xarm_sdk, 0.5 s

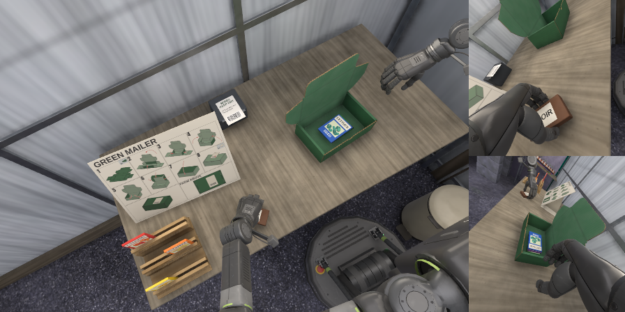R 490 -229 168, 1 7 -100, 27 96 7, 42, tips 15 19 125, 21 75 125, 4 75 125, -12 76 121, -27 78 109. L 367 379 15, 0 -1 -100, -70 71 -1, 50, tips 16 -12 125, 21 -77 125, 4 -78 125, -13 -77 122, -28 -75 109. Base. Camera 178 430 1008, 39 -8 -92, -44 -89 -11
right.set_servo_cartesian([490.1, -229.0, 167.5, 176.1, -0.3, 164.5])
right.set_gripper_position(369)
right.move_thumb(15.0, 18.5, 124.6)
right.move_index(20.9, 75.0, 125.5)
right.move_middle(3.8, 75.3, 125.4)
right.move_ring(-12.5, 75.7, 121.4)
right.move_little(-27.4, 77.5, 109.1)
left.set_servo_cartesian([367.3, 379.3, 14.8, -179.7, -0.3, -135.2])
left.set_gripper_position(445)
left.move_thumb(16.0, -12.3, 124.6)
left.move_index(21.1, -77.4, 125.4)
left.move_middle(4.1, -77.7, 125.3)
left.move_ring(-12.7, -76.9, 122.2)
left.move_little(-28.0, -75.0, 109.5)
base.move(0.0, 0.0, 0.0)

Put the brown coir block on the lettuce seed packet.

right.set_servo_cartesian([490.5, -228.9, 167.3, 176.0, -0.4, 164.5])
right.set_gripper_position(374)
right.move_thumb(15.5, 18.9, 124.2)
right.move_index(21.0, 74.8, 125.4)
right.move_middle(3.7, 75.7, 125.5)
right.move_ring(-12.5, 75.3, 121.4)
right.move_little(-27.4, 77.4, 109.1)
left.set_servo_cartesian([367.9, 379.0, 77.8, -179.7, -0.3, -135.2])
left.set_gripper_position(312)
left.move_thumb(15.9, -31.5, 121.6)
left.move_index(21.1, -67.3, 123.5)
left.move_middle(4.1, -71.9, 124.3)
left.move_ring(-12.5, -74.3, 121.9)
left.move_little(-27.0, -74.0, 109.5)
